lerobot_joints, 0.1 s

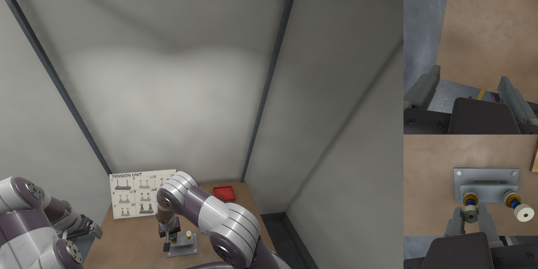R joints -42 40 34 89 -1 17 40, 339 64 146, 0 -1 -100, 7 -100 1, 25. L joints 37 46 -3 111 0 26 -37, 380 429 237, 0 0 -100, 0 -100 0, 94. Torso joints 884. Base. Camera 30 -17 959, 81 -19 -56, -23 -97 0
{"right_j1.pos": -42.4, "right_j2.pos": 39.8, "right_j3.pos": 34.2, "right_j4.pos": 89.4, "right_j5.pos": -1.1, "right_j6.pos": 16.6, "right_j7.pos": 39.6, "right_grip.pos": 26, "left_j1.pos": 36.9, "left_j2.pos": 46.1, "left_j3.pos": -3.4, "left_j4.pos": 111.3, "left_j5.pos": 0.0, "left_j6.pos": 26.1, "left_j7.pos": -36.9, "left_grip.pos": 100, "t1.pos": 884.0, "forward.pos": 0.0, "left.pos": 0.0, "turn_left.pos": 0.0}

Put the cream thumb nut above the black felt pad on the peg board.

{"right_j1.pos": -42.3, "right_j2.pos": 39.6, "right_j3.pos": 33.9, "right_j4.pos": 89.5, "right_j5.pos": 0.0, "right_j6.pos": 17.3, "right_j7.pos": 11.4, "right_grip.pos": 17, "left_j1.pos": 36.9, "left_j2.pos": 46.2, "left_j3.pos": -3.4, "left_j4.pos": 111.3, "left_j5.pos": 0.1, "left_j6.pos": 26.0, "left_j7.pos": -37.0, "left_grip.pos": 100, "t1.pos": 884.3, "forward.pos": -0.1, "left.pos": 0.1, "turn_left.pos": 0.0}
